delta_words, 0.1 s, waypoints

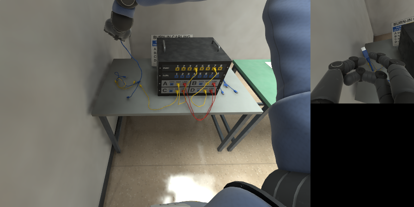R -210 259 754, -35 46 81, 89 42 14, 0, tips 0 0 169, 15 26 178, -15 -24 120. Base. Head -14 46. Camera 1571, 0 73 69, 100 0 0

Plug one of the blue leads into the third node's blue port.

R right 35 up 46 near 18 tipaway 2 ccw 3 tipleft 1t500516488i500475491m500499499 B500501500 E500500
